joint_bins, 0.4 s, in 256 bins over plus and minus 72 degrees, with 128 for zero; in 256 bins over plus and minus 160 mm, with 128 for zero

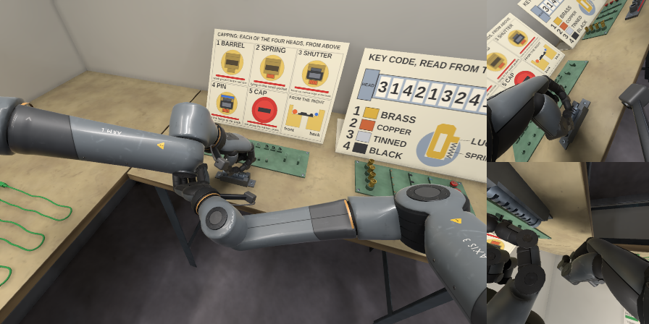R joints 64 25 -95 99 -37 -52 -42, 529 191 918, 81 37 46, 16 61 -78, 0, tips 38 63 102, 25 42 64, 6 40 65, -13 37 59. L joints 88 69 -101 125 56 -35 51, 536 61 865, 1 0 -100, -74 67 0, 0, tips 17 -38 107, 24 -50 109, 6 -44 66, -13 -42 59. Torso joints 566. Base. Head 6 46. Camera 130 8 1321, 69 7 -72, 10 -99 0

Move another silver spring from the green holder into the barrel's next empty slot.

128 128 128 128 128 128 128 0 128 128 128 128 128 128 128 128 128 128 128 128 128 127 125 127 124 130 131 0 128 128 128 128 128 128 128 128 128 128 128 128 128 128 128 128 128 128
